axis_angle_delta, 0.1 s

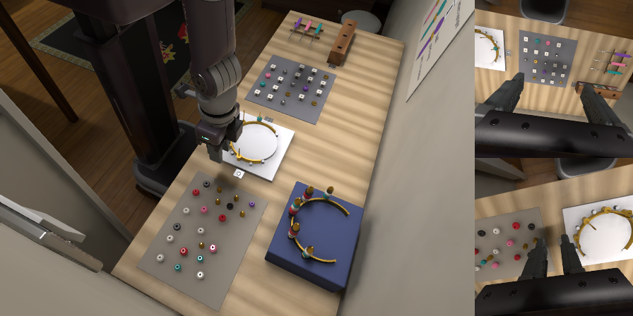R 337 -259 872, 0 1 -100, -1 100 1, 25. L 345 137 1062, 0 -1 -100, 0 100 -1, 94. Base. Camera 518 -566 1398, -22 49 -84, 90 44 3

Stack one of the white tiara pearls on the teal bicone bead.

right position: -0.6 -5.2 -1.1; rotation: -0.99 -0.05 -0.09 0.4
left position: 0.0 0.0 0.0; rotation: 0.98 -0.19 0.00 0.1
base: 0.0 0.0 0.0
